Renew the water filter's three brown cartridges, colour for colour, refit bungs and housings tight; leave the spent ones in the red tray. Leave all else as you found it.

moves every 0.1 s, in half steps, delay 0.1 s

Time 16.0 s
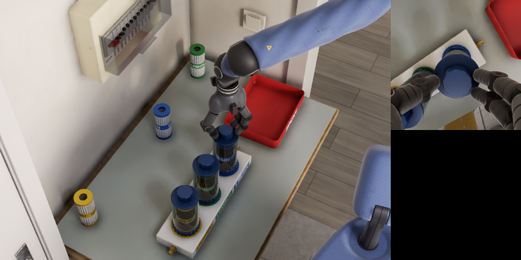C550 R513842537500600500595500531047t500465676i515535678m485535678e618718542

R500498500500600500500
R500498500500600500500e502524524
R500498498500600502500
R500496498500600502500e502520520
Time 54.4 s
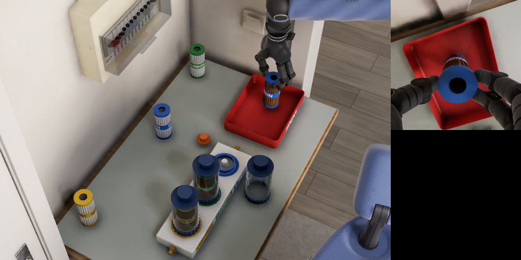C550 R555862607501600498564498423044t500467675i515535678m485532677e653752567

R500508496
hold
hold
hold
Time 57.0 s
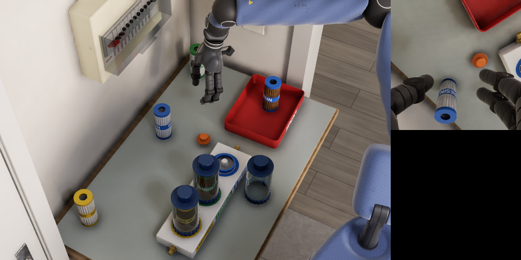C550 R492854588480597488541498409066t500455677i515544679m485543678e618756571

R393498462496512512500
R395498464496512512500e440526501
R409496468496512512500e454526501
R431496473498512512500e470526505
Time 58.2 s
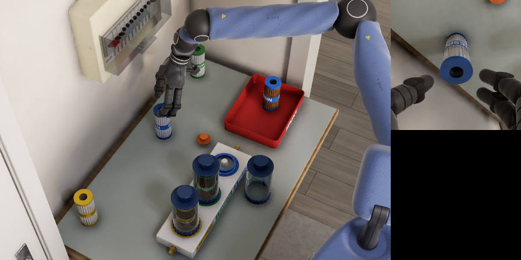C550 R463859579467593488529498404066t500455677i515544679m485543678e600766573

R500540496
R500524498
R500510498
hold
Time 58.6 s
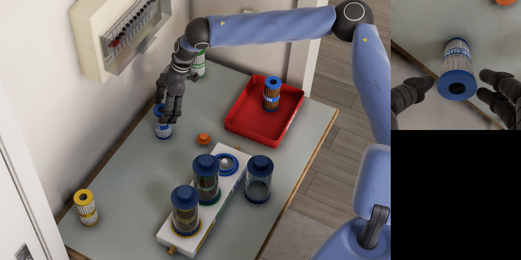C550 R463867579467593488529498404066t500455677i515544679m485543678e600771575

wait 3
Rt500508500i500491500m500491500
Rt500512500i500488500m500488500
Rt500512500i500488500m500488500
Rt500508498i500493498m500493498
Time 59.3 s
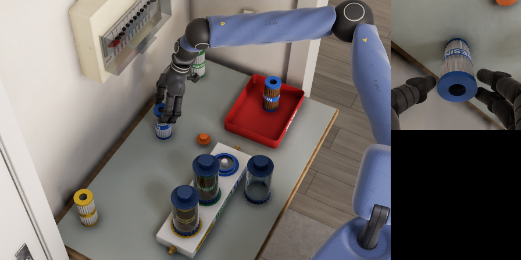C550 R463867579467593488529498404054t500461677i515538679m485537678e600772575

Rt500518494i500485495m500487496
Rt500529489i500477492m500478493
R500488496500498500500t500530489i500477493
R502470494500494500500t500531489i500474493m500476493
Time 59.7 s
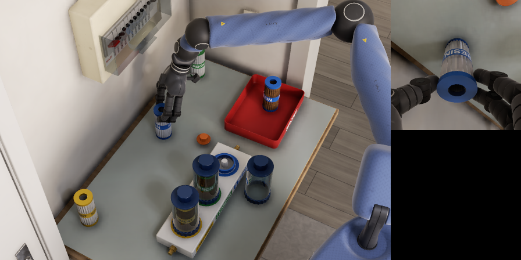C550 R463868579467593488529498404046t500465676i515535678m485533678e600772575

R514454486502486500500
R535448469502476498500t500531489e524464490
R557450453500470498500i500474492e542462493
R571456441500468500500e554468497
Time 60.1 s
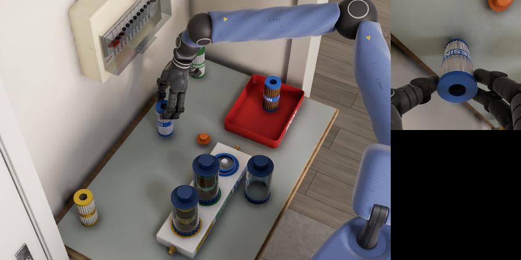C550 R466861576468594485539498408045t500466676i515535678m485533678e603767574

R575462436500468500500e558474499
R577466436498468498500e558476497
R577466434498468498500e556476495
R577468432498468498500e554476493
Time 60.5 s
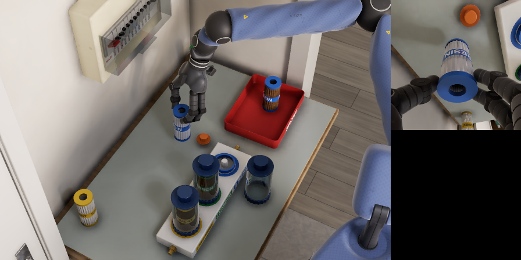C550 R481853564472594479558499419045t500466676i515535678m485533678e616760573

R579470434500468498500
R579470434500466498500
R577472434498466498500
R575472434498468498500e548480489
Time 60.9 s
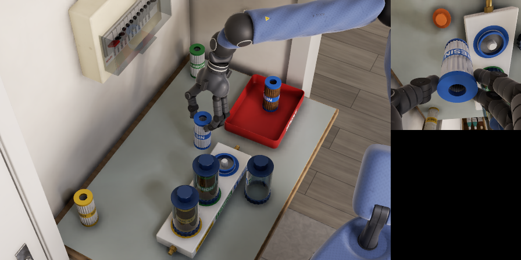C550 R498847550478594473575499434045t500466676i515535678m485533678e628755571

R565482443498468498500e536480489
R547492457500468498500t500530489i500475492m500477493
R525510473500468498500
R510528488498468498500
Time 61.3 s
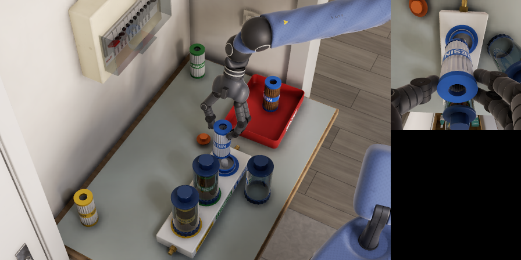C550 R511843539484594469588499453045t500466676i515535678m485533678e636750568

R502530496498474498500
R500516498
R500500496
hold
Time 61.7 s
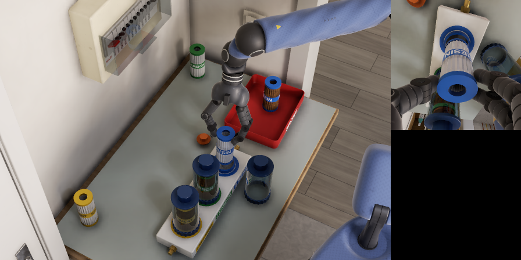C550 R513849538491593466595498469045t500466676i515535678m485533678e632751569

hold
R498512496
R500528496
R500532496
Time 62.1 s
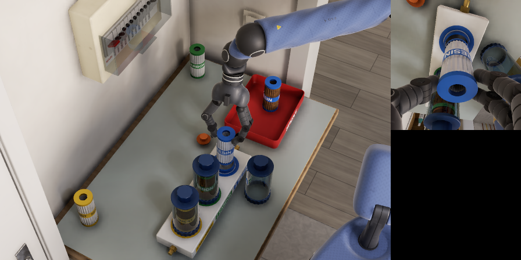C550 R513850538491594466595498469045t500466676i515535678m485533678e632751569

R500526498
R500522498
R500530496e494514506
R500534496
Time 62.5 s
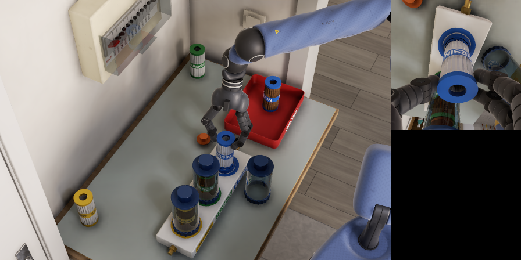C550 R513855538491593466595498469045t500466676i515535678m485533677e631754571

R500534498
R502524498
R502518496
R502508496
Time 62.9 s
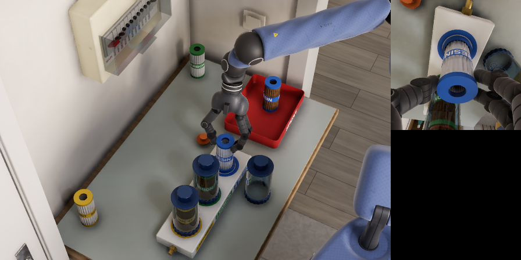C550 R513858538490593466595498469045t500466676i515534677m485533677e630755571

R502496496
R502496496
R502496496
Rt500531489i500474493m500476493
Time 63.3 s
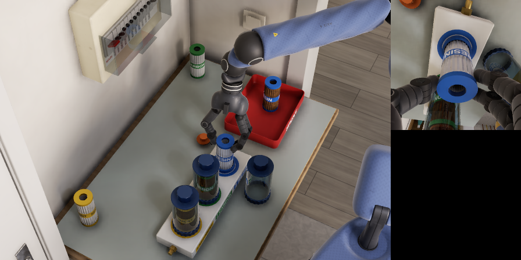C550 R513858538491593466595498469045t500466676i515534677m485533677e631755571

hold
Rt500524492i500480495m500482495
R500498496t500508498i500493499m500494499
R498498496500498500500t500499500i500501500m500501500
Rt500498500i500502500m500502500
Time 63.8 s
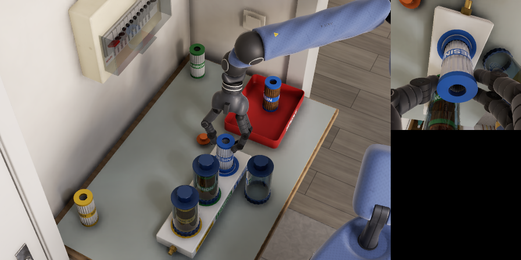C550 R513858538491593466595498469047t500465676i515535678m485534678e631755571

R498496498t500497500i500503500m500503500
R498488498t500497500
R500472496i500502500m500502500
R500444496
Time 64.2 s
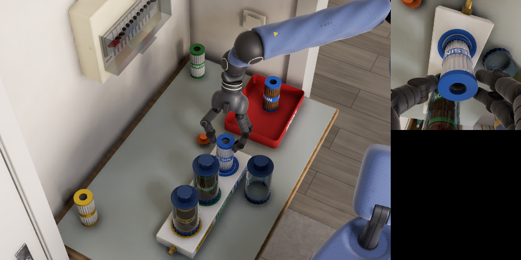C550 R513856538491593466595498469053t500462676i515538678m485537678e631755571

R500426496e508462478
R498444496t500499500m500502500e504468482
Rt500498501e498488492
R500498498
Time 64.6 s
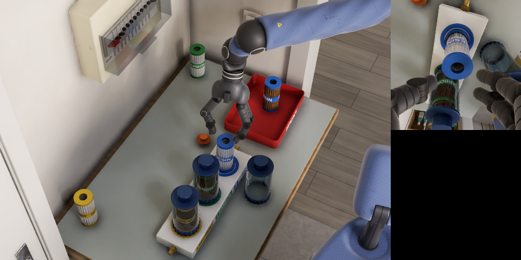C550 R513845537491594466595498469055t500461676i515539678m485538678e632748567

hold
R500498498
hold
R494492504504492498500t500508500i500492500m500492500
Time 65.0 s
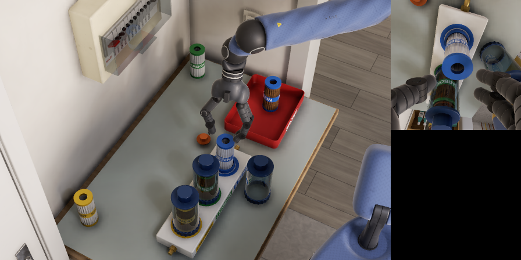C550 R513845538491593466595498469057t500459677i515539678m485539678e632748567

R486484518510480496500t500512500i500488500m500489500
R473486539514472496500t500512500i500488500m500489500
R459496561514470496500t500503500i500498500m500498500
R454512577514468496500t500508498i500494499m500494499
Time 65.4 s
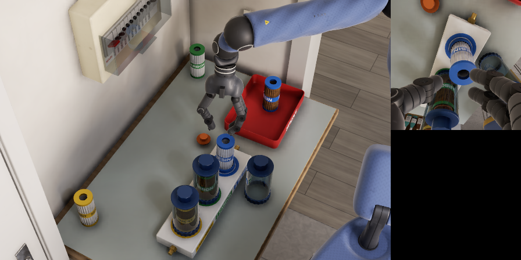C550 R509843544498596471599498484036t500470677i515528678m485529678e624742563

R452522581516468498500t500504500i500497500m500497500
R456534575518468500500i500495500m500496500
R459548569518468500500i500499500m500500501e420496478
R469566555518468502500t500512496i500491497m500491498e432508487
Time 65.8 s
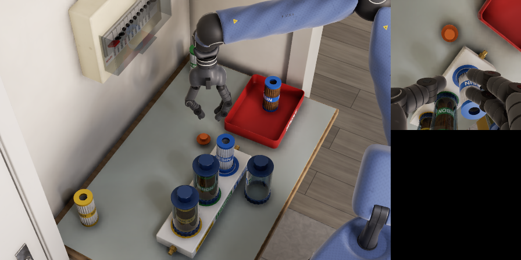C550 R500850561505598480600496506028t500475676i515525678m485526678e606737557

R477582534518468502500t500501500i500499500m500498500
R488592518516470504500t500505498i500496499m500496499
R494598504516468504500t500494502i500503502m500502501
R500588498516468506500e489548530
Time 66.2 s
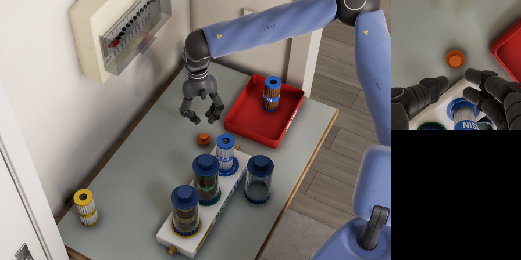C550 R496867569507599492596496528019t500480675i515521677m485522677e594740556

R502570494516468506500e497548532
R502544496512476506500
R500518496
hold
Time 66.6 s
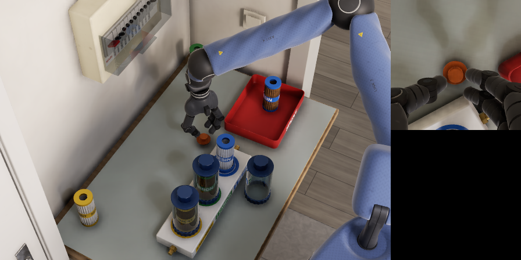C550 R496881569505600502589495546025t500475676i515523678m485523678e592748561

hold
R498520496
R498540498
R498540498
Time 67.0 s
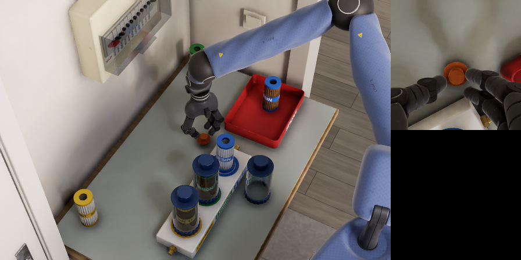C550 R496884568504600502589495546025t500475676i515523678m485523678e592749561

R500522498
R500508496
hold
hold
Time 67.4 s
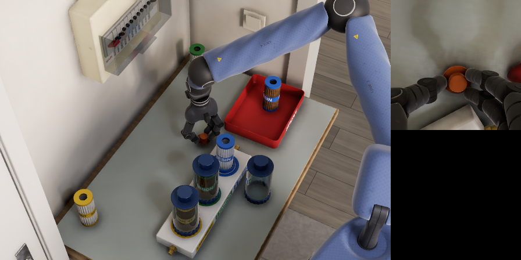C550 R496888569504600502589495546025t500475676i515523678m485523678e591752563

hold
Ri500501500
Rt500506500i500495500m500494500
R500498498500498500500t500510500m500491500
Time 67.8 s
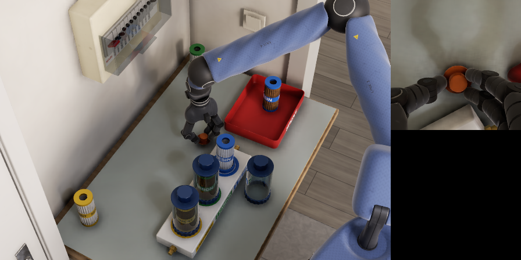C550 R496888569504600502589495546025t500475676i515523678m485523678e591752563

Rt500505500i500495500m500496500
Rt500501500i500499500m500499500
Rt500508496i500493497m500494497
Rt500519491i500486494m500486494
R500490496t500527486i500479491m500479491
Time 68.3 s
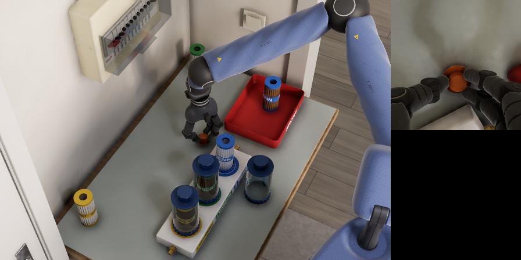C550 R496888569504600502588495547018t500479677i515520678m485520678e591752563

R500468496t500526488
R500438496
R502410494
R502390490e519442468
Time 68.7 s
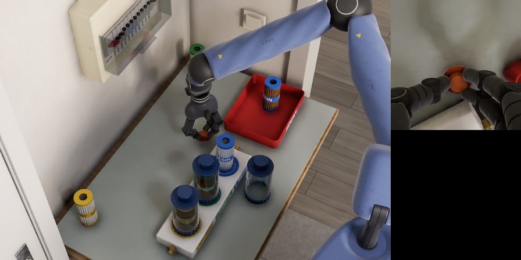C550 R496882569504600502588495547015t500481676i515519677m485518677e592749562

R506384488e519438462
R508384482
R511388474
R519394462
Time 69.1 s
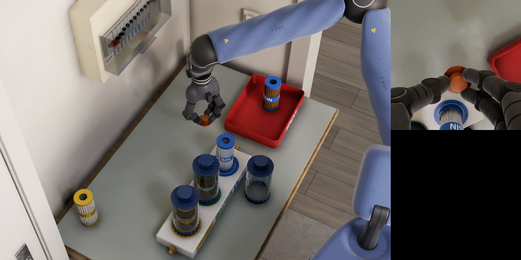C550 R497859566504600502588496547015t500481676i515519677m485518677e598736554

R529406443500502498500
R537424427e539456469
R544452413e544466479
R548476403e544478489
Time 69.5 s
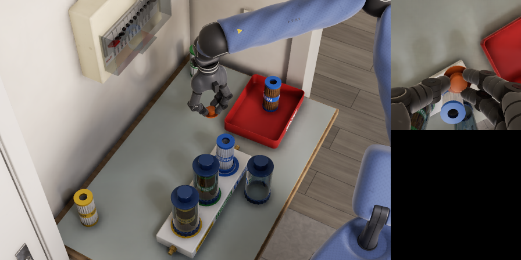C550 R503840556504600503589495546015t500481676i515519677m485518677e607725547

R548492405
R540502421
R525514449
R512520476
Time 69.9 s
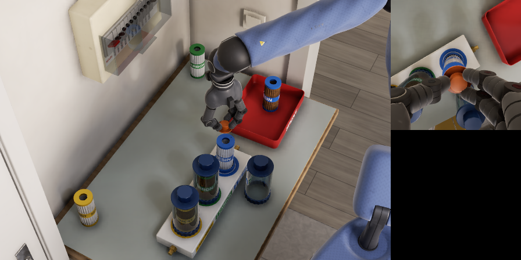C550 R512837537504600503589495546015t500481676i515519677m485518677e615722545

R502514492
hold
hold
hold
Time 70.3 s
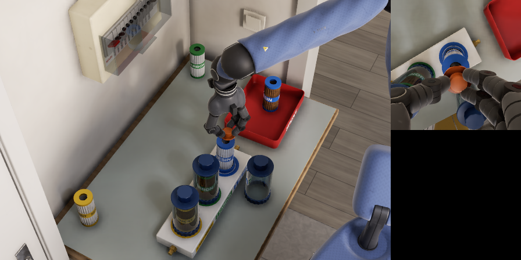C550 R514840535505600503589495546015t500481676i515519677m485518677e615723546

R496520502
R490540506
R492542506
R496528502e492514512
